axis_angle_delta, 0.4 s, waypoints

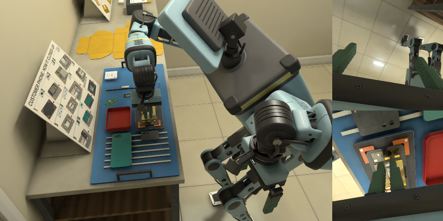R 437 -89 878, -1 -9 -100, 98 -17 0, 10. L 279 425 1067, 0 0 -100, 0 -100 0, 110. Base. Camera 558 736 1662, -17 -72 -68, -96 27 -4

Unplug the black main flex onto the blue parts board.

right position: -4.0 -14.0 0.2; gripper: 0.0
left position: 0.0 0.0 0.0
base: 0.0 0.0 0.0
